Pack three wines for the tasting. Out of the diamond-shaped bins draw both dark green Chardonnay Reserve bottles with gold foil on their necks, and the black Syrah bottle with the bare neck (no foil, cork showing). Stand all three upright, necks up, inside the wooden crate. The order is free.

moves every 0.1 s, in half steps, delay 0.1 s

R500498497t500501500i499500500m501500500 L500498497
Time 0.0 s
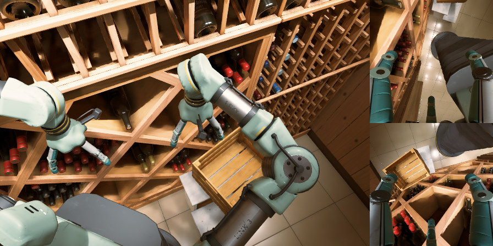C558 R504663350500600500406500535142t500418647i571541647m429541647e551622301 L423661328500600500594500465142t500582647i571459647m429459647e361569316

R508502491503496503500t500509500i492496500m508496500 L508490506504502498500
R519510482511490506500t500512500i490494500m510494500 L523476519507502495500
R535522472517482511500t500511500i491494500m509494500 L540460533512506492500
R547530464523476516500t500507499i491495499m509495499 L554444541516506490500e514502511
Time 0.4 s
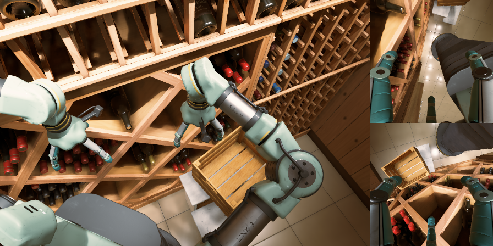C558 R506665348497600505405496529124t500430647i561535647m439535647e556626297 L426657332503600503593499464142t500582647i571459647m429459647e362569316

R554534459526472521500t500506500i491495500m509495500 L562434545520508488500
R552536455528472523500t500505500i491495500m509495500 L565426547521508486500e516502515
R546538455530474524500t500506500i490494500m510494500 L563420546521510486500e518500512
R540538457530476524500t500507500i490494500m510494500 L561416542521510486500
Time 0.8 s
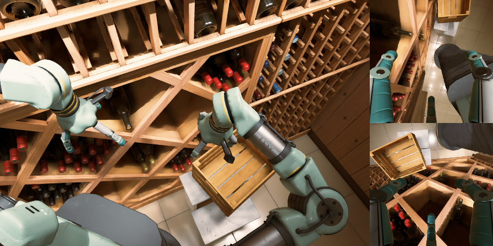C558 R515672341481596520403479510102t500438647i549529647m451529647e570639280 L438645340511598515591496459142t500582647i571459647m429459647e364569317

R534538461530478527500t500508500i490494500m510494500 L555412537521510486500
R530536463530480527500t500508500i490494500m510494500 L552408531521510486500
R523536465530482529500t500508500i490494500m510494500 L550404527521508486500e517500508
R518538465530484529500t500508500i490494500m510494500 L548400521521510486500e517500508
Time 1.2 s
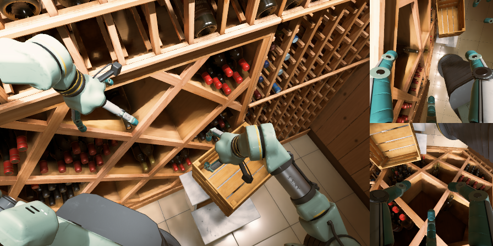C558 R521679335462586534408463492076t500448647i537521647m463521647e577652259 L449629347520594527588495453142t500582647i571459647m429459647e368567316

R512538469532486531500t500509500i495497500m505497500 L543398517521510486500e517496501
R507536472532488531500t500512500i495497500m505497500 L538394513521510486500
R499536476532490531500t500512500 L532392505521510486500
R494536479533494532500t500503499i494497498m506497498 L528390497521510486500
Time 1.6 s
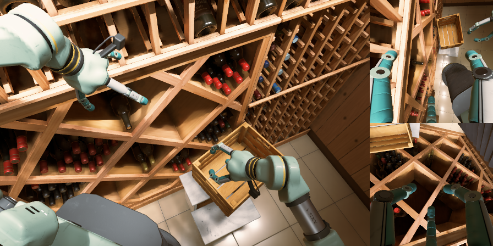C558 R522685330444570545418449476056t500461647i530517647m470517647e578659239 L457610350529588537584494447142t500582647i571459647m429459647e370566314

R484536485532498534500t500510497i484491494m516491494 L522388489521510486500e514492486
R479534491532500534500t500504499i496498499m504498499 L515388484520510488500e512496492
R470534499533504532500t500511498i492495497m508495497 L508390478519510489500e510496490
R462534505533506532500t500498502i509505503m491505503 L501390473520510491500e511496493
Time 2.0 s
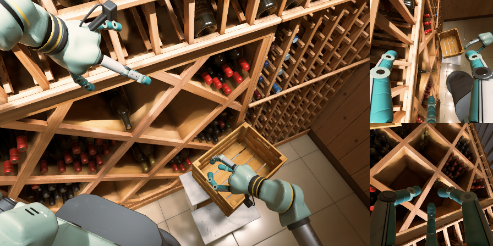C558 R519692329431546556430439464037t500469645i521512644m479512644e577661228 L461590348538581545580495441142t500582647i571459647m429459647e372565311

R452534515533512529500 L495390465520510491500
R441534522533514529500 L489392460520512491500e506494487
R428534535534520525500 L481396454521512494500e501494483
R417534549531524522500 L473398450521512494500e501494480
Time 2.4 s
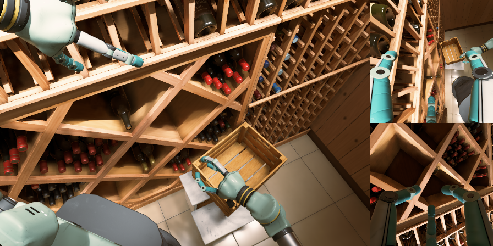C558 R509698333430521568438435456051t500466647i529517646m471517646e574674228 L460571342545573552576499435142t500582647i571459647m429459647e373564308

R406534563529526515500 L467402445521512494500e498494480
R400532573525526510500 L461408443522514495500e496494479
R398532582520522501500 L458414440521514496500e497494482
R401532585515518494500 L454420440523514498500e493494477
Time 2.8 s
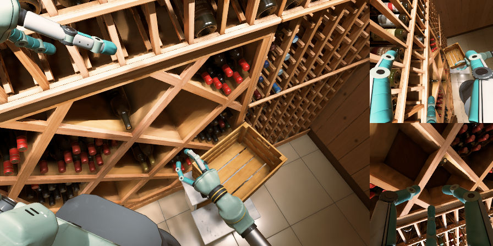C558 R493704346441503580436437455052t500466647i529517646m471517646e568693242 L455554332552564557570506429142t500582647i571459647m429459647e371562304

R414530575510514488500 L456432446518512499500e492494475
R434528557504508485500 L462448454516510500500e492496481
R458518536 L474466469511506499500e496498489
R479508516498502493500 L487482482e498500499
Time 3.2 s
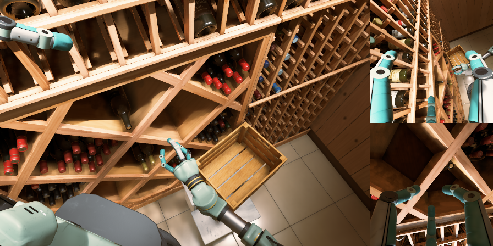C558 R480709358446504584429444457052t500466647i529517646m471517646e563697261 L448543324556558559565513425142t500582647i571459647m429459647e370561300

L493494492503500500500
hold
hold
hold
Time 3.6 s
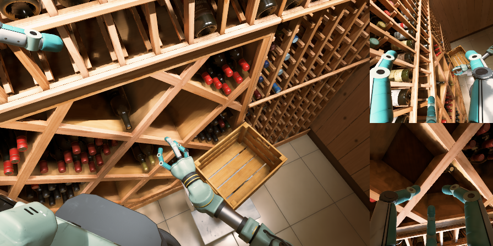C558 R479709358446505584428444458052t500466647i529517646m471517646e563696263 L448543323556557560565514425142t500582647i571459647m429459647e370562300

hold
hold
R497494497 L494496495
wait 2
R497496497
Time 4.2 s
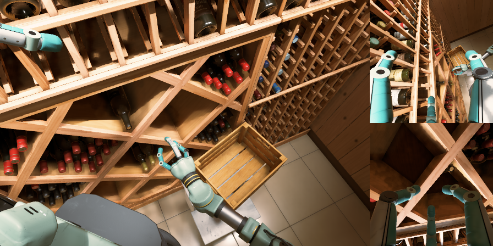C558 R479709358446505584428444458052t500466647i529517646m471517646e563696263 L448543323556557560565514425142t500582647i571459647m429459647e369561300

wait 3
R498502499 L497500497
R498508499e497520495 L497508497e503512505
R497520497e495532496 L497518497e503524505
R497530497e498540499 L496532499e505536504
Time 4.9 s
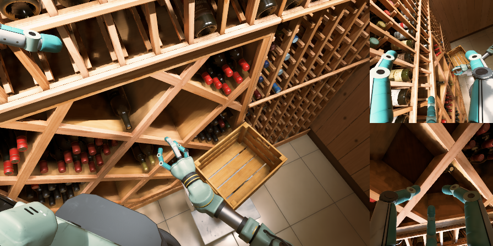C558 R479710358446505584428445458052t500466647i529517646m471517646e562699262 L448544323556557560565514425142t500582647i571459647m429459647e369563300

R498538499e500544503 L496540499e506546502
R498548499e500552500 L497548497e503552503
R498556499e497558497 L497556497e498556506
R498558499e495560496 L497560497e495554506
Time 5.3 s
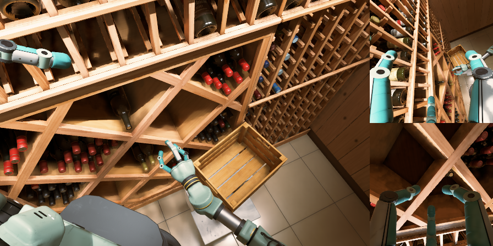C558 R479718358446505584428444458052t500466647i529517646m471517646e562708262 L447552323556557560565514425142t500582647i571459647m429459647e369572300

R498556499e497558497 L495558496e495554506
R498552499e497554500 L495552496e501552506
R498548499e499552502 L497550497e503550503
R498544499e500548503 L498546499e506550502
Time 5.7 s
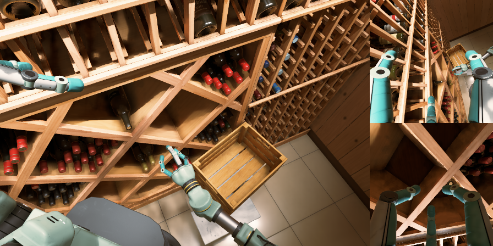C558 R479729358446505584428444458052t500466647i529517646m471517646e562718261 L447563323556557560565514425142t500582647i571459647m429459647e368581301

R498546499e500548503 L498546499e504550501
R498548499e499550502 L498548496e503550503
R498548499e500550500 L497548497e503550503
R498548499e499552502 L495550496e502552504
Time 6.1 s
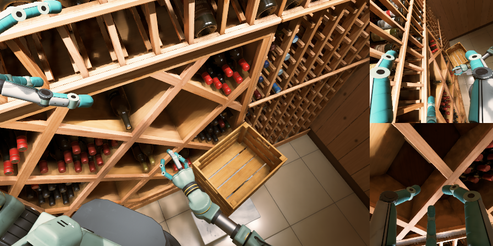C558 R479738358446505584428444458052t500466647i529517646m471517646e562727261 L448572323556557560565514425142t500582647i571459647m429459647e368590301

R498546499e500550503 L497546497e503552503
R498548499e499550502 L497548497e503550503
R498546499e500548503 L497546497e503548503
R498548499e499550502 L497548497e500550503
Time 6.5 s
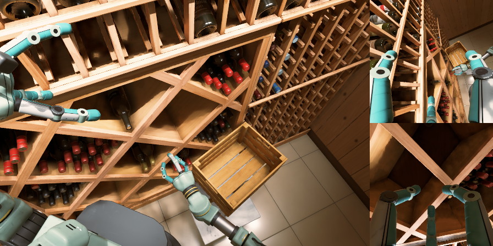C558 R479747358446505584428444458052t500466647i529517646m471517646e562736261 L447581323556557560565514425142t500582647i571459647m429459647e369600301

R497544497e500548503 L497546497e503550503
R497546497e500550503 L497546497e503550503
R498546499e502548501 L497546497e503550503
R498546499e500550500 L497548497e503550503
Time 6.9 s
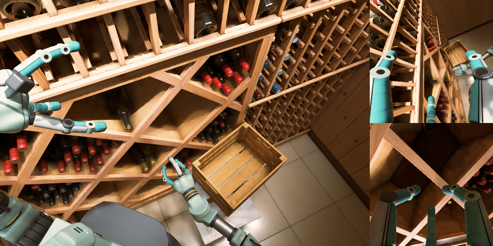C558 R479756358446505584428444458052t500466647i529517646m471517646e562745261 L447590323556557560565514425142t500582647i571459647m429459647e369609301

R498548499e500550500 L497548497e500550503
R498548499e498550499 L497550497e500550503
R498548499e500550500 L497548497e500550503
R498546499e499550502 L496546499e503550503
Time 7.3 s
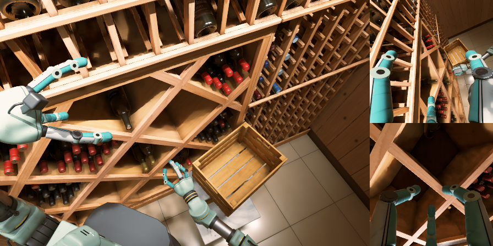C558 R479765358446505584428444458052t500466647i529517646m471517646e562754261 L447599323556557560565514425142t500582647i571459647m429459647e368618301

R498548499e499550502 L497548497e503550503
R498546499e500548503 L498546499e503550503
R498540499e502544504 L498542499e507548501
R498530499e505536507 L497532497e513544497
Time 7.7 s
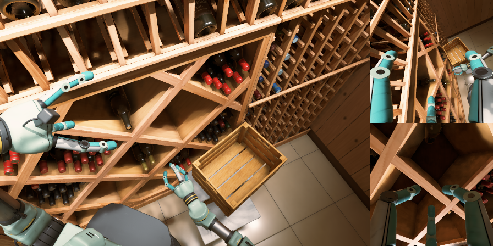C558 R479773358446505584428444458052t500466647i529517646m471517646e562761261 L447607323556557560565514425142t500582647i571459647m429459647e369624301

R498522499e503526505 L497522497e510532498
Re500514503
hold
hold
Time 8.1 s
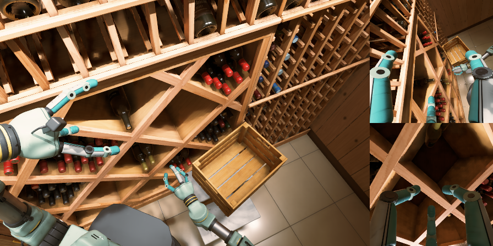C558 R479778358446505584428444458052t500466647i529517646m471517646e562766262 L448611323556557560565514425142t500582647i571459647m429459647e370630300

R482514513499498494500
R465528531497498485500
R448544545492494475500
R443552549485492467500
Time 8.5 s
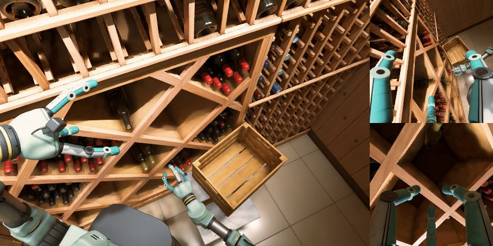C558 R475781362446509584426448458052t500466647i529517646m471517646e560765270 L447611323556557560565514425142t500582647i571459647m429459647e370630300

R444554544483488463500e476434622
R451552535480488461500
R457546527480488461500
R461540523480490461500
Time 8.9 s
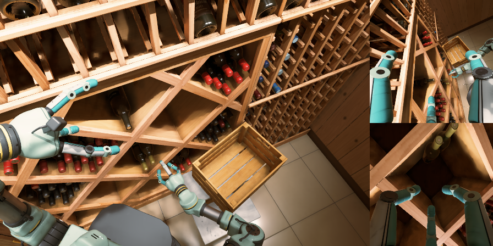C558 R466791369444529578419460457052t500466647i529517646m471517646e556753291 L447611323556557560565514425142t500582647i571459647m429459647e370630300

R462536518480490461500
R463532517479492460500
R465528515479494460500
R465526515480496458500
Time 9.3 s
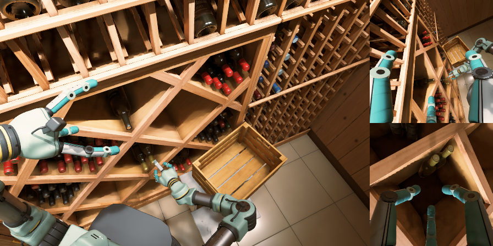C558 R459799373450551570414475456052t500466647i529517646m471517646e546738309 L447611323556557560565514425142t500582647i571459647m429459647e370630300

R465522515483498458500
R463520514484498459500e388412582
R462516515486500457500e376414574
R462514515487502456500e367420562
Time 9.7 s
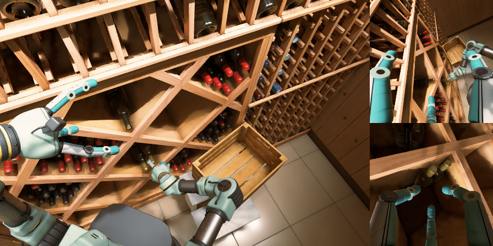C558 R453804375464569563411493456052t500466647i529517646m471517646e527722323 L447611323556557560565514425142t500582647i571459647m429459647e370630300

R462510518488504457500e370440549
R463506517490506458500e377464537
R469504513492506465500e400482525
R475502508494504475500e426490515
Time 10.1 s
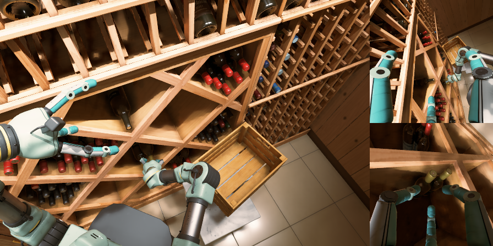C558 R447807379485580558410514458052t500466647i529517646m471517646e506714330 L447611323556557560565514425142t500582647i571459647m429459647e369630300

R486502504497502485500e458498507
hold
hold
hold
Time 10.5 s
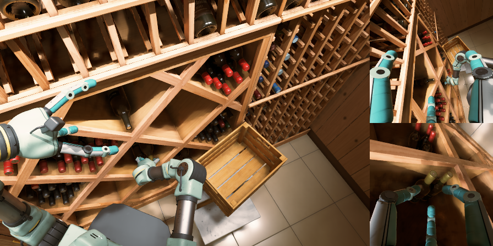C558 R445807380493582557412521458052t500466647i529517646m471517646e501714331 L447611323556557560565514425142t500582647i571459647m429459647e370630300

hold
hold
hold
R503498497
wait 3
R496510515e502528501
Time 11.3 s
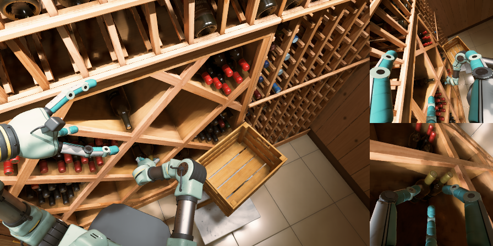C558 R445807380493582557412521459052t500466647i529517646m471517646e501714331 L447611323556557560565514425142t500582647i571459647m429459647e370630300

R490524535e500552500
R483540559e493586499
R480548569500502503500e485602496
R482554567e478602492
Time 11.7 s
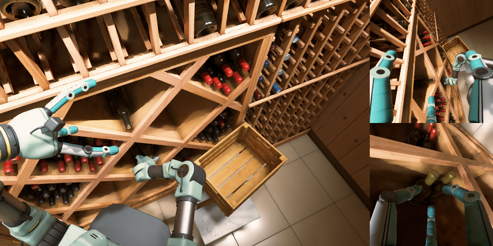C558 R443812387493582557411521459052t500466647i529517646m471517646e500726331 L447612323556557560565514425142t500582647i571459647m429459647e370631300

R485554560e470596489
R492552542e476584486
R499546527e480566486
R504538514
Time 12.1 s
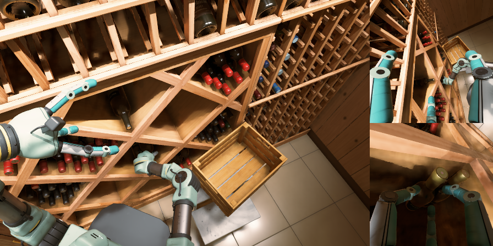C558 R440823397493582556411520459052t500466647i529517646m471517646e495741329 L447611323556557560565514425142t500582647i571459647m429459647e370630300

R504530508
R503516503
hold
hold
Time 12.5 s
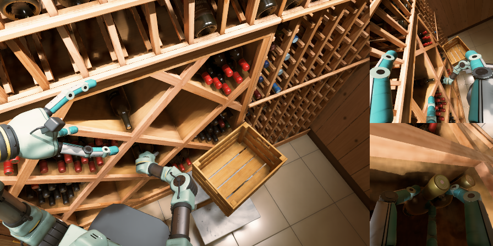C558 R441828399492582557411520459052t500466647i529517646m472519646e494745328 L447611323556557560565514425142t500582647i571459647m429459647e370630300

R504498501m499497500
Rm498496500
Rt500505500i497498500m501495500
Rt500506500i496498500m502495500
Rt500506500i496498500
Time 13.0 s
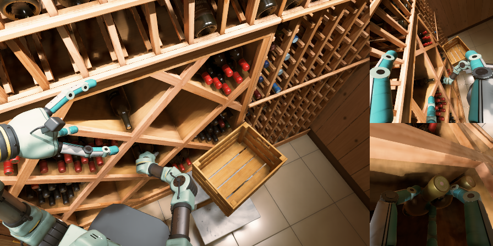C558 R441828399492582557411520459048t500469647i527516646m472520646e494745328 L447611323557557560565514425142t500582647i571459647m429459647e370630300

Rt500500499i496498500m503495500
Rt500500499i496498500
Ri496498500m503494500
Ri496498500m503494500
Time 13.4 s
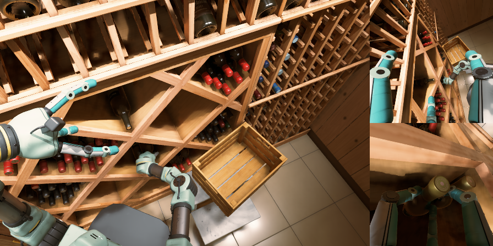C558 R441828399492582557411520459044t500469647i523513646m474520647e494745328 L447611323556557560565514425142t500582647i571459647m429459647e370630300

Ri496497500m503494500
Ri496497500m503493500
Ri496497500m504493499
Ri496498500
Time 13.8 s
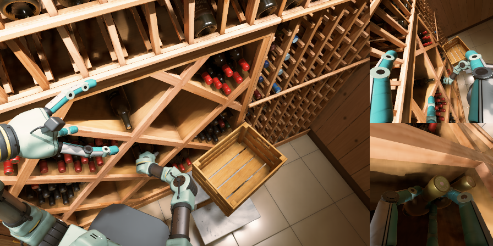C558 R441828399492582557411520459037t500469647i517510647m478518647e494745328 L447611323557557560565514425142t500582647i571459647m429459647e370630300

Ri495498500m504493499
Ri500500499
Rm503493500
Ri501500500m503493500
Rm503492499
Rm504492499
Rm504492499
hold
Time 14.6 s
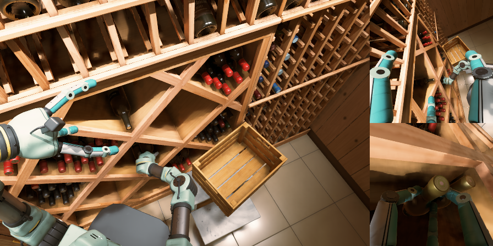C558 R440828399492582557411520459035t500469647i517510647m481517648e494745328 L447611323557557560565514425142t500582647i571459647m429459647e370630300

Rm504492499
Rm503492499
Rm503492499
Rm503492499
Rm503492499
Rm504492499
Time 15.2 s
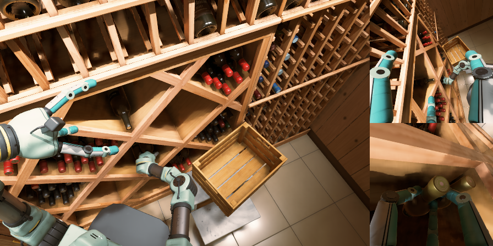C558 R441828399492582557411520459030t500469647i517510647m488513648e494745328 L447611323557557560565514425142t500582647i571459647m429459647e370630300

Rm504492499
Rm504492499
Rm505491499
hold
Rm506491498
Rt500506498i492495496m508490494
Rt500515494i481489489m518483485
Rt500524490i473484481m527478475
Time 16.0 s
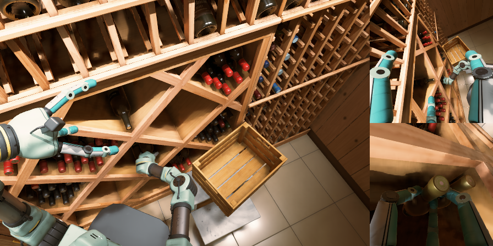C558 R440828399492582557411520459024t500469646i515509646m494510648e494745328 L447611323557557560565514425142t500582647i571459647m429459647e370630300

Rt500525489i474484481m527478475
Rt500525489i480483484m522478478
Rt500526489i481483485m521479479
Rm521478479
